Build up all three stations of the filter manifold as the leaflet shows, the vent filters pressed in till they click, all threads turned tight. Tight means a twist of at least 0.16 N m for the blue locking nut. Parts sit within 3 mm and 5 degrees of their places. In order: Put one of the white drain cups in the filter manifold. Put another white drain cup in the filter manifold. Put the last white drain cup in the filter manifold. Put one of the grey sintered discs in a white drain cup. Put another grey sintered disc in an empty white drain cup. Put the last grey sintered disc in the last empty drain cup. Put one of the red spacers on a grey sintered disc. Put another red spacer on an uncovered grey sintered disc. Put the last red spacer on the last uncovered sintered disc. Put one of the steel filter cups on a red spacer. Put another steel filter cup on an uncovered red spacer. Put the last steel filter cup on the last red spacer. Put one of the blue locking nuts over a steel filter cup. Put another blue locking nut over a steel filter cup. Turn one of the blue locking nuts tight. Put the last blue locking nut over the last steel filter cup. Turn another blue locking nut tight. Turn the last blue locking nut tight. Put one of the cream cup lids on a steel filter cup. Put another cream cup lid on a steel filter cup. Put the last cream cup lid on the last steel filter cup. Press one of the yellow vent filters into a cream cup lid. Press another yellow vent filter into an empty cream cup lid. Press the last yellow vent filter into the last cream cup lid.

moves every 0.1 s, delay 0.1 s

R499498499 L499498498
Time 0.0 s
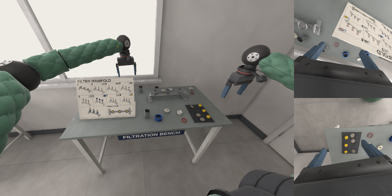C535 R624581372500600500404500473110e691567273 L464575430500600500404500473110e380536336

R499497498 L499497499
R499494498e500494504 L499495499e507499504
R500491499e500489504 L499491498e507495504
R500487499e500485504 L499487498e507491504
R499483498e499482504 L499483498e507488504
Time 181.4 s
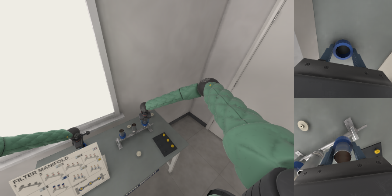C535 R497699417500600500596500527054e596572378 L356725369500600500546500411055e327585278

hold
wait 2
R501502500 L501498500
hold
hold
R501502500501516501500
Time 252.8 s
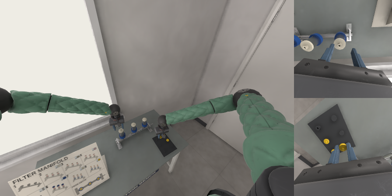C535 R527698381500600500403500474023e632578360 L438676383500600500404500473054e351552315

R453474514e459495525 L451495483
R453474515e459496523 L450496483
R454475515500499500500e459497521 L451496484
R455475515e458496520 L453496484e472509467
R455475514e456496519 L452497483e471517462
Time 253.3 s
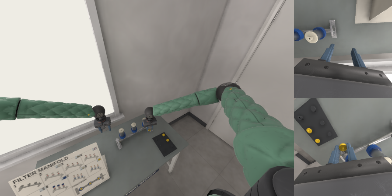C535 R503685390500600500404500473023e613574372 L413673375500600500404500473054e335550296

R455475514e457496517 L452498483e476512465
R456476514e457497515 L453498484e482504471
R457479514e458497513 L459502486e488504476
R462484513 L467507489e492506486
R471492510 L480509493
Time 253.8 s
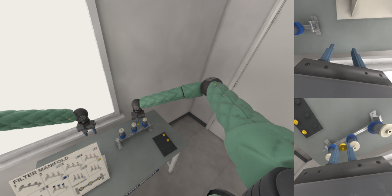C535 R479673399500600500404500473023e593570379 L388674367500600500404500473054e324553278

R483500507 L492507497
R493504503 L500504499
R500503500 L502500499
hold
R501499498
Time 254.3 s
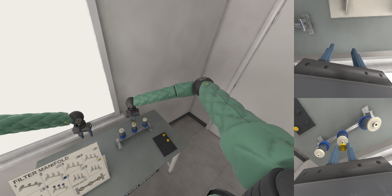C535 R472673401500600500404500473023e589571380 L384678366500600500404500473054e324554277

hold
hold
hold
hold
hold
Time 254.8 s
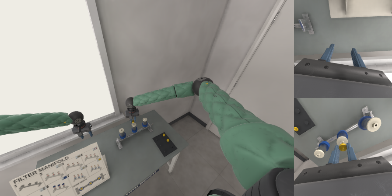C535 R471673401500600500404500473023e588572380 L384677366500600500404500473054e323554277

hold
hold
R502499499 L502498499
R504499500 L503497500
hold
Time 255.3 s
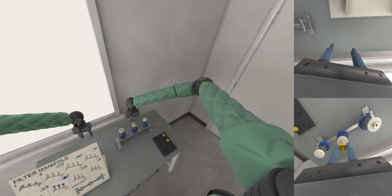C535 R472674401500600500404500473023e589572380 L384677366500600500404500473054e323554277

hold
R501499499
R501503499
R501508499
R501510499
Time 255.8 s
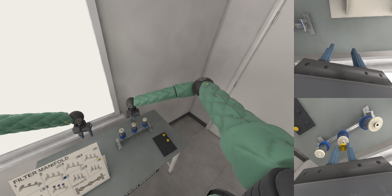C535 R472674401500600500404500473023e589572380 L385677366500600500404500473054e323554277

R501509499
R501508499
R501505499
R501504499
R501504499
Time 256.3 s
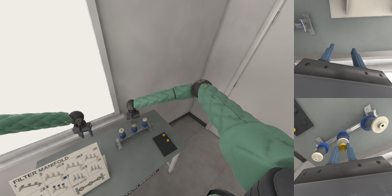C535 R472680401500600500404500473023e588575380 L385677366500600500404500473054e323554277

hold
hold
R502502499
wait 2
R502505499
R502508499
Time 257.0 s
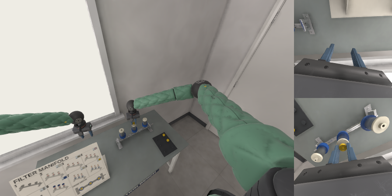C535 R472680402500600500404500473023e587576380 L385677366500600500404500473054e323554277

R502512499
R502514499
R503514498
hold
R503509498e492505501
